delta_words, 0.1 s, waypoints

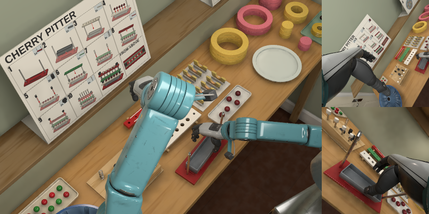R 157 1290 756, -7 100 5, -81 -8 58, 63, tips 16 7 125, 24 86 126, 6 86 126. L -21 765 526, 0 100 0, 48 0 -88, 96, tips 15 12 123, 21 -106 124, 4 -106 125. Base. Camera 1383, 0 82 58, 100 0 0

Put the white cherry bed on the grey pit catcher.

R right 0 tipaway 0 open 1t500499500i500500500m500500500 L right 0 tipaway 0 B530495539
